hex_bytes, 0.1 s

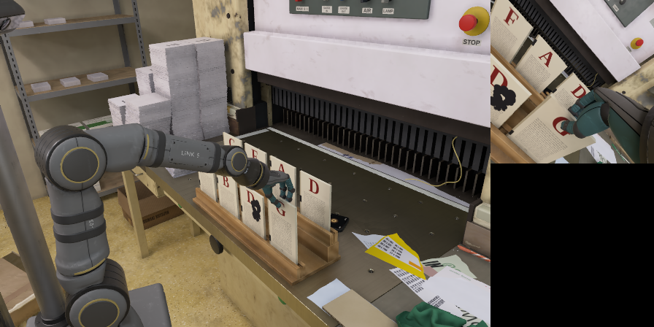R 56 498 837, 18 98 13, 81 -22 55, 2, tips 13 31 104, 17 46 105, 3 46 105. Base. Camera 1565, -3 42 91, 100 6 0

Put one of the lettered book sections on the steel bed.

7F18137997F380A83DFFF800800800800800800800800800800800800
